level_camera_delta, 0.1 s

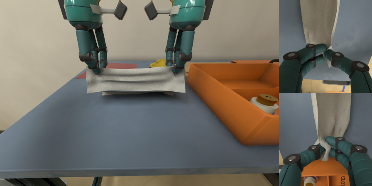R 93 87 262, 0 100 0, -2 0 100, 0, tips 0 -6 143, 12 7 145, -12 7 145. L -108 87 257, 0 100 0, 2 0 -100, 0, tips 0 7 143, 12 -6 144, -12 -6 144. Base. Head 0 32. Camera 199, 0 53 85, 100 0 0

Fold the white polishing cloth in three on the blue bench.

R500508489500500500500t500508496i500492497m500493497 L500508490t500495498i500505498m500504498 B500500500 E501500
